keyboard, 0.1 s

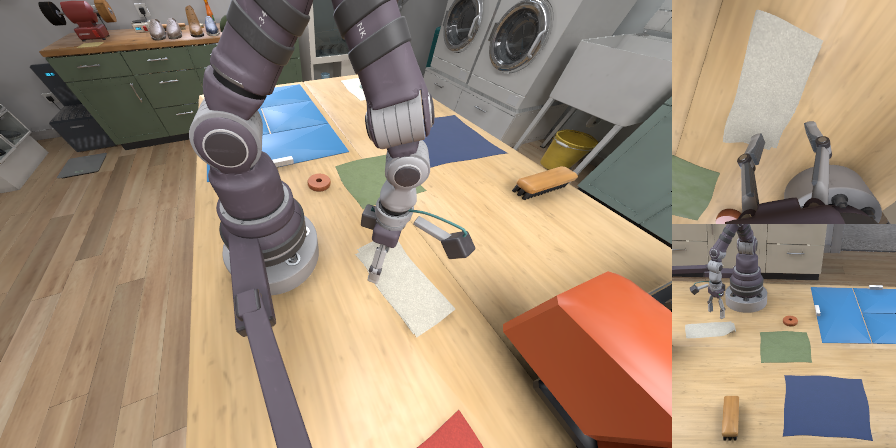R 73 326 195, 0 100 0, -41 0 -91, 52. Camera 382, 0 77 64, 100 0 0

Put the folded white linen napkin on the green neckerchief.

> w7 q8
